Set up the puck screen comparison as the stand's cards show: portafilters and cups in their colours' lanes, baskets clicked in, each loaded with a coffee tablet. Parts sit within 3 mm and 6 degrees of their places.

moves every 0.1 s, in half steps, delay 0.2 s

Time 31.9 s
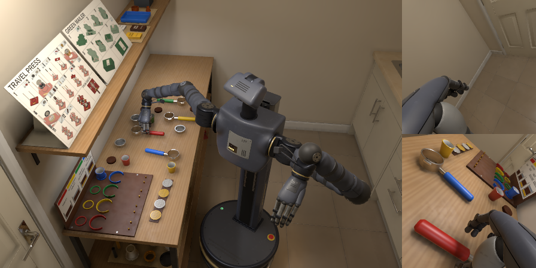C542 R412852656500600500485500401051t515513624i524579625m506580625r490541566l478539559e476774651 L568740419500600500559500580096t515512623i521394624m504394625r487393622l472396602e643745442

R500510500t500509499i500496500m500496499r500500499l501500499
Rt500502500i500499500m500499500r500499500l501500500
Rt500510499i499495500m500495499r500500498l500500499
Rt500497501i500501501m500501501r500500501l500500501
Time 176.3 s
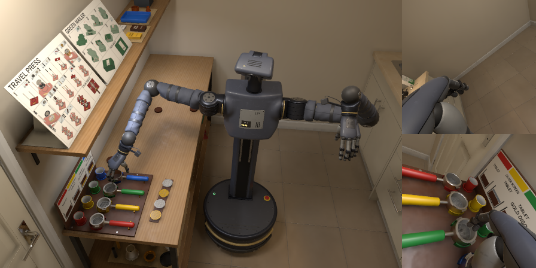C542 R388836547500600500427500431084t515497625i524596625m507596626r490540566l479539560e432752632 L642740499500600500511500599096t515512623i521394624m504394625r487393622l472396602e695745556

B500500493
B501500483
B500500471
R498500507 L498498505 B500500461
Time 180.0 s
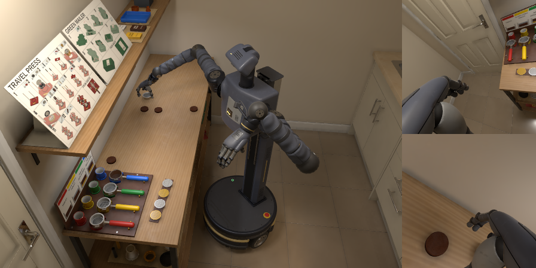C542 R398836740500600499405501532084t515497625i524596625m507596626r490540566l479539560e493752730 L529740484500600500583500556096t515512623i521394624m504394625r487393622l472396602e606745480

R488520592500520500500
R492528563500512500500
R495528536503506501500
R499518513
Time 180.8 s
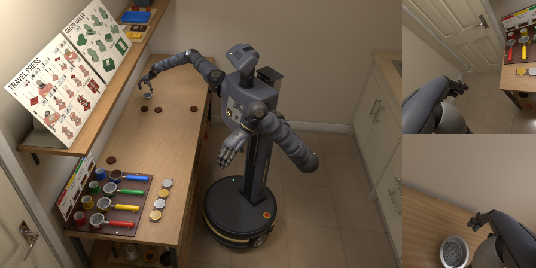C542 R396843761500600500411500545084t515497625i524596625m507596626r490540566l479539560e484757726 L529740484500600500583500556096t515512623i521394624m504394625r487393622l472396602e606745480

R503518501
R503536501
R500548500
R499550498
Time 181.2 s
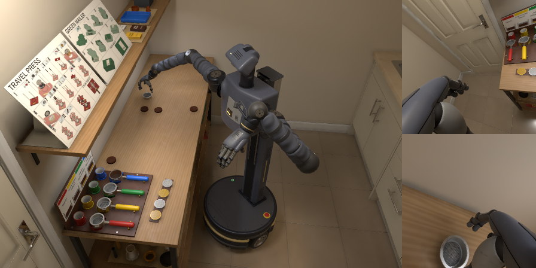C542 R396845761500600500411500545084t515497625i524596625m507596626r490540566l479539560e482758725 L529740484500600500583500556096t515512623i521394624m504394625r487393622l472396602e606745480

R500538500
R501524502
R501510502
hold
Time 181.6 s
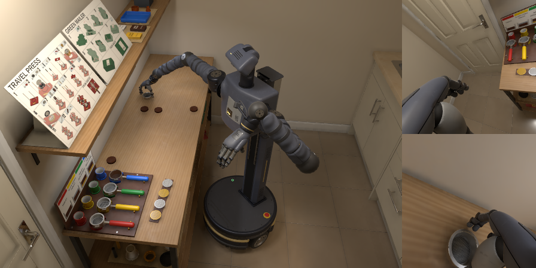C542 R396855761500600500411500545084t515497625i524596625m507596626r490540566l479539560e476761722 L528740484500600500583500556096t515512623i521394624m504394625r487393622l472396602e606745480

hold
hold
Rt500504500i500495500m500495500
hold
Ri500495500
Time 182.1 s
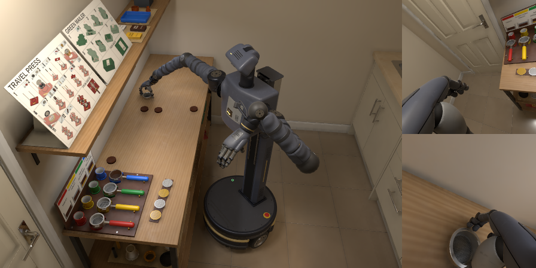C542 R396855761500600500411500545082t515498625i524595625m507595626r490540566l479539560e476761721 L529740484500600500583500556096t515512623i521394624m504394625r487393622l472396602e606745480

Rt500503500i500495500m500495500
Rt500503500i500495500m500495500
Rt500503500i500495500m500495500
Rt500503500i500495500m500495500
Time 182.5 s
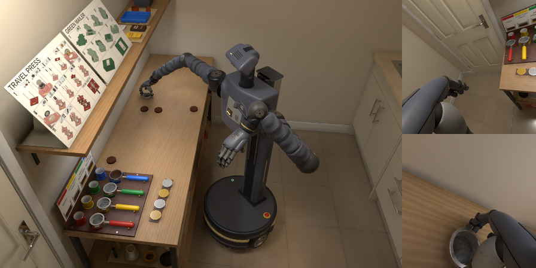C542 R396855761500600500411500545070t515503625i523587625m507588626r490540566l479539560e476761721 L529740484500600500583500556096t515512623i521394624m504394625r487393622l472396602e606745480

Rt500503500i500495500m500495500
Rt500500499i501500500m500495500
Rt500498500i500501500m500495500
Rm500495500
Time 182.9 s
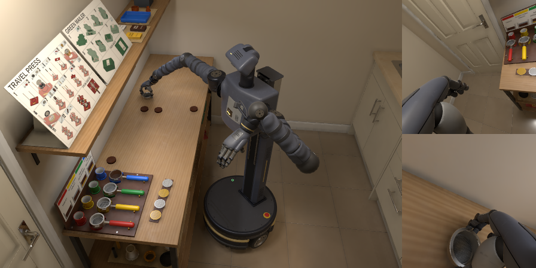C542 R396855761500600500411500545064t515504624i524584625m507582626r490540566l479539560e476761721 L529740484500600500583500556096t515512623i521394624m504394625r487393622l472396602e606745480

Rt500505500i500498500m500499499
Rt501513500i500495500m500498499r500500498l500501498
Rt501519500i499492500m500496499r500500497l500500497
Rm500493499
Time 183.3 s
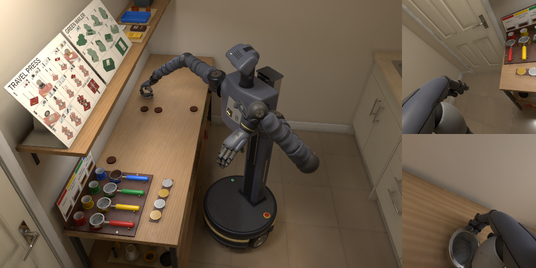C542 R396855761500600500411500545063t515505624i524584625m507581625r490540566l479539559e476761721 L529740484500600500583500556096t515512623i521394624m504394625r487393622l472396602e606745480

Rt500515499i499491499m500491498r500500497l501500497
R500494500t500513499m500490498r500500497
R500484500l501501498
R500468496500498500500i499493500r500500497l500500498
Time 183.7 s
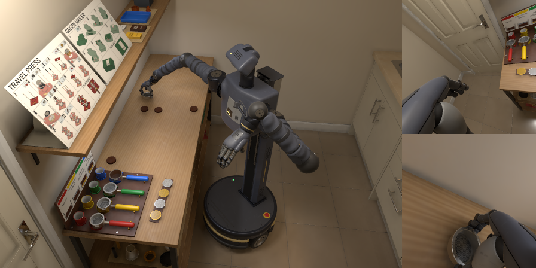C542 R396855761500600500411500545059t515508624i524582625m507581625r490540562l479539555e476761722 L529740484500600500583500556096t515512623i521394624m504394625r487393622l472396602e606745480

R500446489500496500500e536476522 Le498500501
R500430472500492500500t500515500i500494500m500493499r500501497l500500498
R497422448500488500500
R491430422500486500500
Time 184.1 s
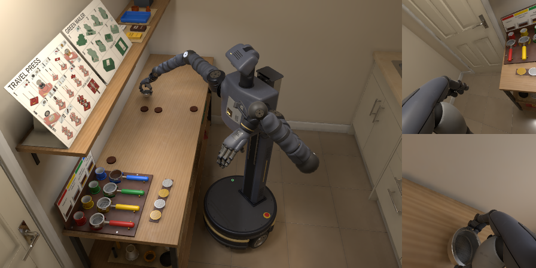C542 R396842757500600500409500541059t515507624i524582625m507580625r490540558l479540553e484756726 L529740484500600500583500556096t515512623i521394624m504394625r487393622l472396602e606745480

R489450406500484500500m500492499r500501498l500501499
R490472395500484500500
R490488390500484500500
R490496390498484501500i499494500r499501499l500501499
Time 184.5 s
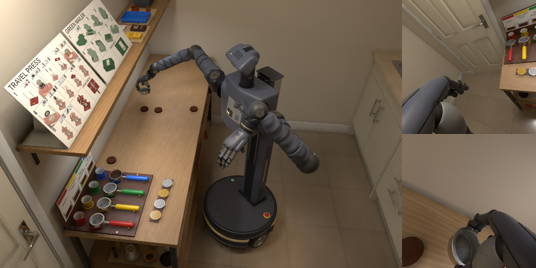C542 R394833736500600501405500531059t515508625i524582625m507580625r490542557l479541552e490751729 L529740484500600500583500556096t515512623i521394624m504394625r487393622l472396602e606745480

R490500390497484499500
R490500390499484498500
R490500390500484500500
R492500390500484500500
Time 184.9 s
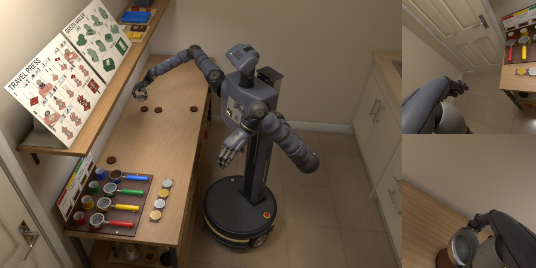C542 R391833712500600500402500519059t515508625i524582625m507581626r490542556l478541551e487751727 L529740484500600500583500556096t515512623i521394624m504394625r487393622l472396602e606745480

R490500390498484501500
R490500390498484501500
R490502390499482498500
R490500390500482500500
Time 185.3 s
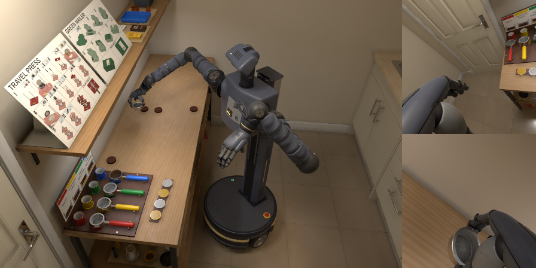C542 R389833688500600500400500507059t515508625i524582625m507581626r490542556l478541551e481754724 L529740484500600500583500556096t515512623i521394624m504394625r487393622l472396602e606745480

R490500390500484500500
R490500390500484500500
R492500390500482500500
R493498391500482500500
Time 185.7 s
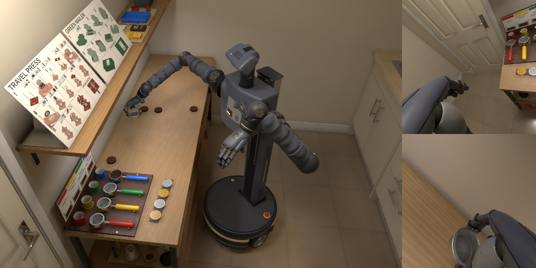C542 R387833664500600500400500494059t515508625i524582625m507581626r490542556l478541551e471760718 L529740484500600500583500556096t515512623i521394624m504394625r487393622l472396602e606745480

R491498392498484501500
R490500390498484501500e450514448
R490500390500484500500e450512442
R488498391500484500500
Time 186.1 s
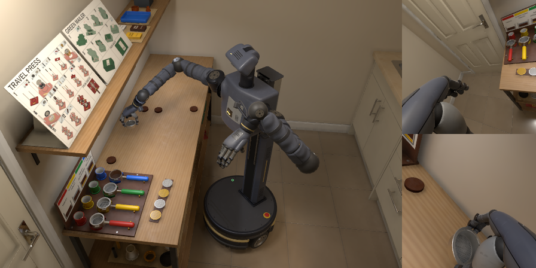C542 R385833643500600500401500483059t515508625i524582625m507581626r490542556l478541551e460764708 L529740484500600500583500556096t515512623i521394624m504394625r487393622l472396602e606745480

R491500392500484500500
R490498390500484500500t501514499r500501500
R490500390500484500500
R493500391499484503500
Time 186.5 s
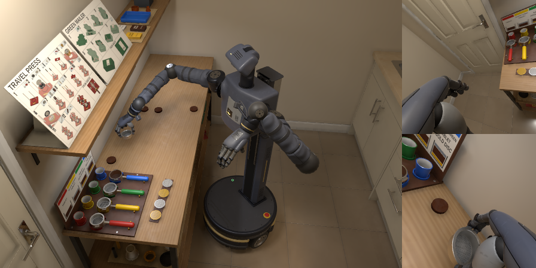C542 R383833620500600500404501471059t515508625i524582625m507581626r490542556l478541551e450768693 L529740484500600500583500556096t515512623i521394624m504394625r487393622l472396602e606746480

R493500391499484503500
R490498390500484500500
R490498390500484500500e475504407
R491500392500486500500
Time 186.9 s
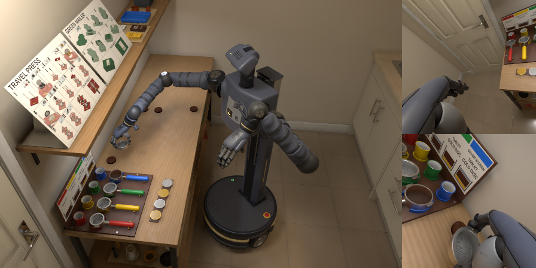C542 R381833596500600500408500460059t515508624i524582625m507581626r490543556l478541551e443772675 L529740484500600500583500556096t515512623i521394624m504394625r487393622l472396602e606746480

R491500392498486501500
R492504394498486501500
R491508398499486503500
R494516417501490502500
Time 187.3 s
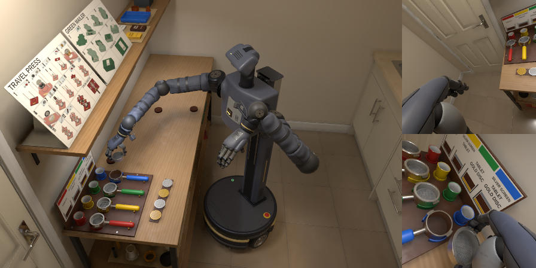C542 R379833572501600500413501450059t515508624i524582625m507581626r490543556l478541551e440773654 L529740484500600500583500556096t515512623i521394624m504394625r487393622l472396602e606745480

R496524446
R497522475498498501500
R498512494
hold
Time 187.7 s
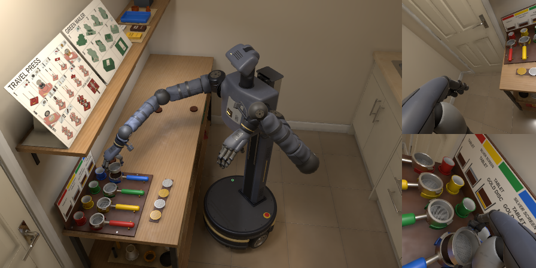C542 R378838559500600500416500446059t515508624i524582625m507581626r490543556l478541551e442776639 L529740484500600500583500556096t515512623i521394624m504394625r487393622l472396602e606745480

R500498500501500502500
hold
R502498499
hold
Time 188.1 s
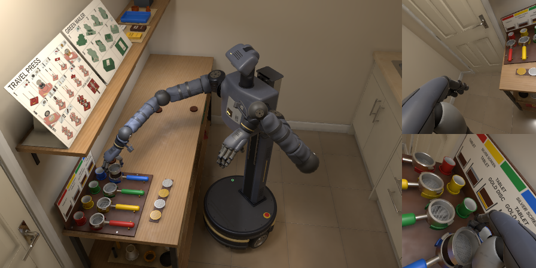C542 R377838559500600500416500446059t515508624i524582625m507581626r490543556l478541551e442776639 L529740484500600500583500556096t515512623i521394624m504394625r487393622l472396602e606745480

hold
hold
R497512499502500506500
R494522496504500511500
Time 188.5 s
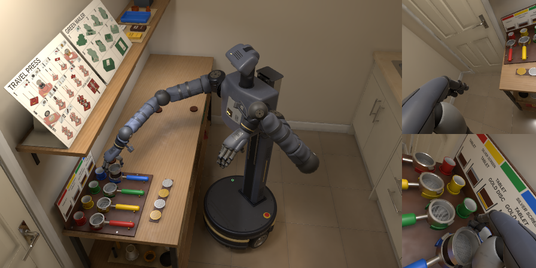C542 R378838559500600500416500446059t515508624i524582625m507581626r490543556l478541551e442776639 L529740484500600500583500556096t515512623i521394624m504394625r487393622l472396602e606745480

R499524496504500511500
R499518498503500507500e502504495
R501518502501500504500i498493499e500500496
R501516502
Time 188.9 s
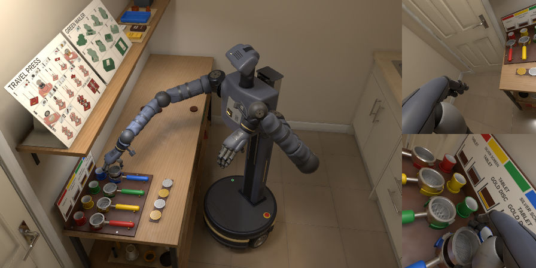C542 R377842559493600503416495445059t515508624i524582625m507581626r490543556l478541551e443778637 L529740484500600500583500556096t515512623i521394624m504394625r487393622l472396602e606745480

R502516499
R500516500
R500510500
hold
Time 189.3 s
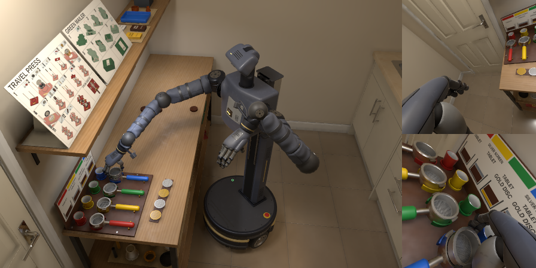C542 R377846559492600503416495445058t515508624i523582625m506580626r490543556l478541551e443779636 L529740484500600500583500556096t515512623i521394624m504394625r487393622l472396602e606745480

hold
Rt500510500i500495500m500494499
Rt500503500i500498500m500498500
R500498500t500499500i500501500m500501500
Rt500498500i500502500m500502500
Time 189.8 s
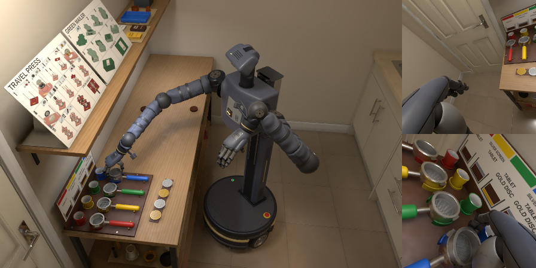C542 R377846559492600503416495445059t515508624i524582625m506580626r490543556l478541551e443779636 L529740484500600500583500556096t515512623i521394624m504394625r487393622l472396602e606745480

Rt500497500i500503500m500503500
Rt500496500i500504500m500504500
Rt500492500i500510500m500511500r500498503l500500503
Rt500494500i500508500r500497504l500499503
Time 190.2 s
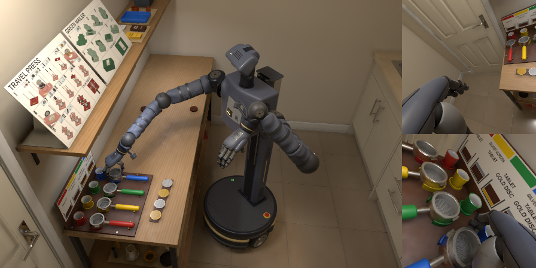C542 R377846559492600503416495445065t515504624i524585625m506583626r490543556l478541551e443779636 L529740484500600500583500556096t515512623i521394624m504394625r487393622l472396602e606745480

Rt500497500r500499505l501498506
Rt500502500r500499503l500499504
Rr500500502l500500503
Rr500500502l500500502
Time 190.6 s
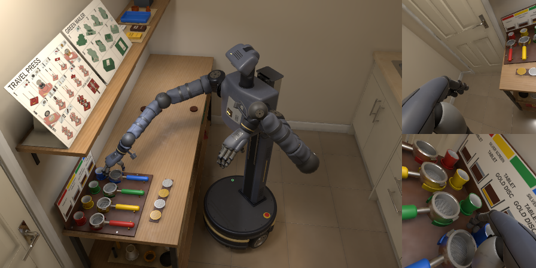C542 R377846559492600503416495445080t515498624i524593625m506593626r490541561l478540556e443779636 L529740484500600500583500556096t515512623i521394624m504394625r487393622l472396602e606745480

R500498500r500500502
Rr500500502
R500496500499500498500r500500502l501500501
R498490501496500491500r500500502
R498484501494500485500r500500502
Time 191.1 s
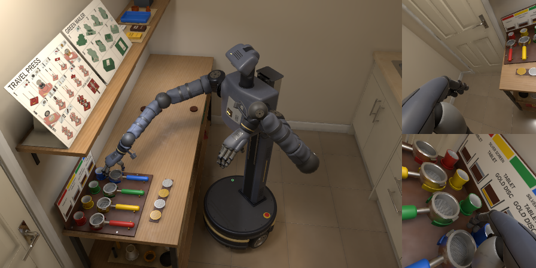C542 R377846559492600503416495445078t515500624i524593625m506593626r490540564l478540558e443779636 L529740484500600500583500556096t515512623i521394624m504394625r487393622l472396602e606745480

R498488501496500489500l500499501
hold
hold
hold
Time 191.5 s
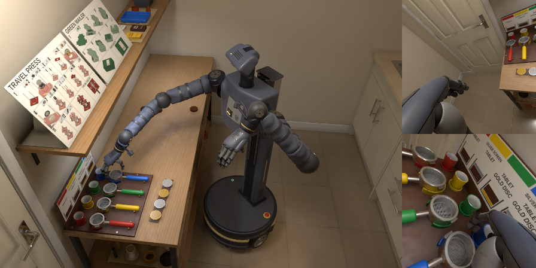C542 R377844559500600500416500445078t515500624i524593625m506593626r490540566l479539559e443778636 L529740484500600500583500556096t515512623i521394624m504394625r487393622l472396602e606745480

hold
R501500502
R499500503
R499500503
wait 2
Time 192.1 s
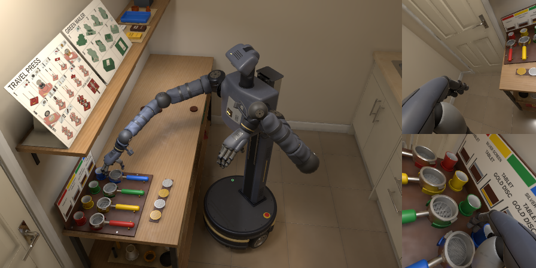C542 R376844559500600500416500446078t515500624i524593625m506593626r490540566l478539560e443778636 L529740484500600500583500556096t515512623i521394624m504394625r487393622l472396602e606745480

hold
R502500499t500509500i500490500m500492499
Rt500513500i500487500m500488499
R503502501m500488500
Rt500505500i500498500m500498500
Ri500499500m500498500
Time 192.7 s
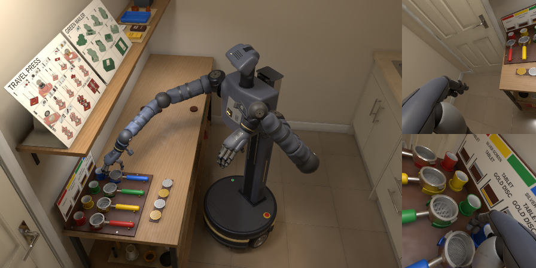C542 R377844559500600500416500446059t515509624i524583625m506584625r490540566l478539560e443778636 L529740484500600500583500556096t515512623i521394624m504394625r487393622l472396602e606745480

Rt500505500i500496500m500497500l501500499
R502502499t501513499i499492500m500492499r500500497l501500498
Rt500504500i500498500m500498500r500499500l501500500
R500508500t500496500i500503500m500502500r500500501l500500501
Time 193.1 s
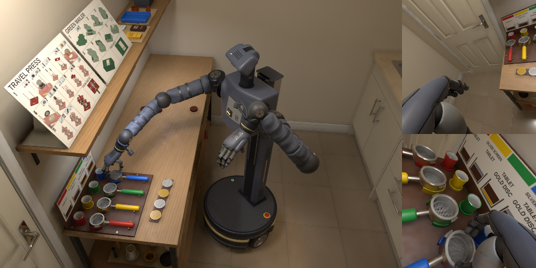C542 R377844559500600500416500446042t516520624i523576625m506577625r490540565l479539559e443778636 L529740484500600500583500556096t515512623i521394624m504394625r487393622l472396602e606745480

R500512500
R500514500
R500518500t500497500
R501524502
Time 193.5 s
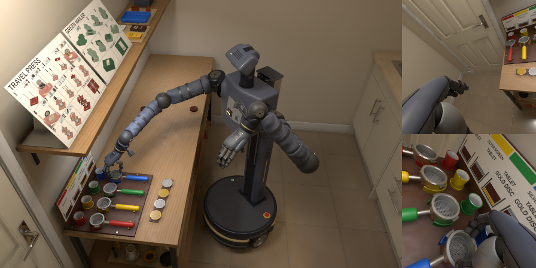C542 R377845559500600500416499445050t515515624i524580625m506579625r490540566l479539560e444779636 L529740484500600500583500556096t515512623i521394624m504394625r487393622l472396602e606745480

R501528502t500497500m500502501
R501534502
R501540502t500497501
R501546504t501498501m500503502
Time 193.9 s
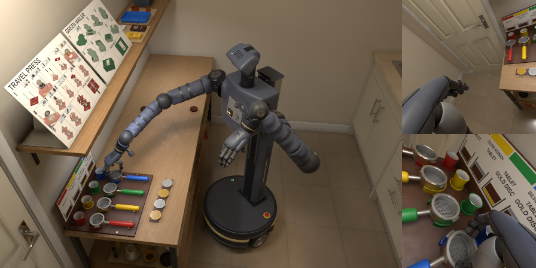C542 R377846558499600499416499446051t514514623i524580625m506579624r490540566l479539560e444780635 L530740484500600500583500556096t515512623i521394624m504394625r487393622l472396602e606745480

R501550504m500503502
R502552506
R500550506t502497502m501504502
R500528506
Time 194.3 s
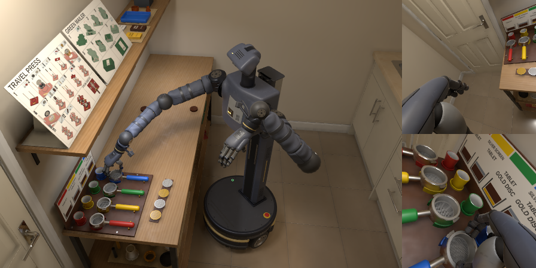C542 R377846558499600499416499446051t514514624i524580625m506579625r490540566l479539560e444780633 L530740485500600500583501556096t515512623i521394624m504394625r487393622l472396602e606745480

R500504506
R499484503t502495501
R499464503t501497500
R501454502t500501499m500500499
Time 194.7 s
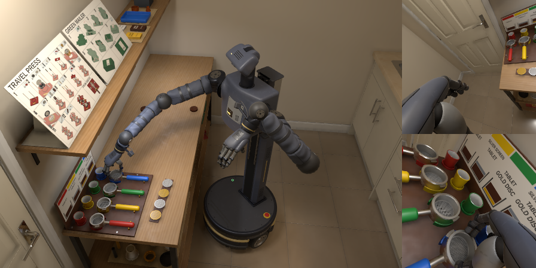C542 R377845559500600501416501445055t516512626i524580625m507582626r490540566l479539560e443779636 L528740484500600500583500556096t515512623i521394624m504394625r487393622l472396602e606746480

R503462501t499502499m500498499e493478509
R502480499
hold
R498502501
